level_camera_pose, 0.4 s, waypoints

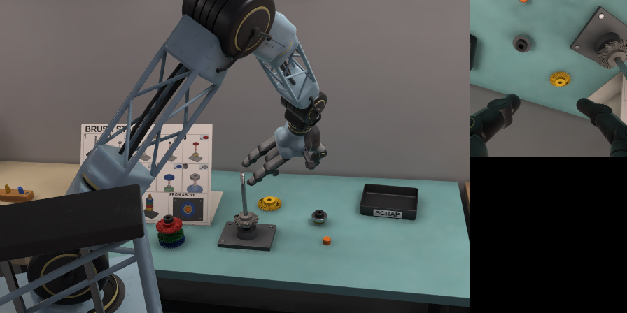R 96 769 1372, -8 89 45, -98 1 -19, 78, tips 0 -52 176, 30 124 157, 0 50 178, -30 124 157. Camera 975, -4 47 88, 100 8 0
R524692593492589545402501481078t500500500i500500500m500500500r500500500

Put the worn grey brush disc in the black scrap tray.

R499678587492589545402501480083t500497500m500501500
